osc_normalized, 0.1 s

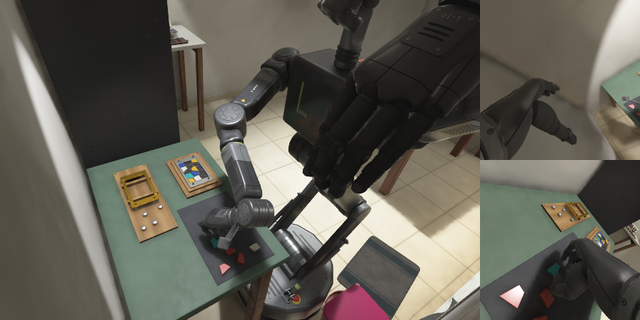R 456 88 16, 1 -3 -100, 41 -91 3, 17, tips 17 24 107, 17 70 107, 6 43 74, -10 40 66, -22 39 60. L 456 401 577, 0 0 -100, -100 0 0, 96, tips 15 12 123, 21 -106 124, 4 -106 125, -13 -107 122, -28 -104 102. Base. Camera 689 528 756, -43 -63 -65, -85 52 6

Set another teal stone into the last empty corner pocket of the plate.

[-0.001, 0.000, -0.023, -0.001, 0.001, -0.007, 0.64, 0.000, 0.000, 0.000, 0.000, 0.000, 0.000, 0.000, 0.000, 0.000, 0.000, 0.000, 0.000, 0.000, 0.000, 0.000, 0.000, 0.000, 0.000, 0.000, 0.000, 0.000, -1.00, 0.000, 0.000, 0.000, 0.000, 0.000, 0.000, 0.000, 0.000, 0.000, 0.000, 0.000, 0.000, 0.000, 0.000, 0.000, 0.000, 0.000, 0.000]
